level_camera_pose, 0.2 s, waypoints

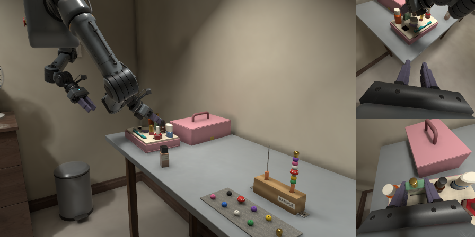R -106 359 1319, 67 63 39, 50 0 -86, 44. L -439 305 1359, 69 68 -26, -35 0 -94, 29. Base. Camera 453, 0 26 97, 100 1 0
R473590580567563539550500414044 L390576590569568474465500406029 B500500500

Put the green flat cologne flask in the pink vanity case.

R473593580567563539550500414034
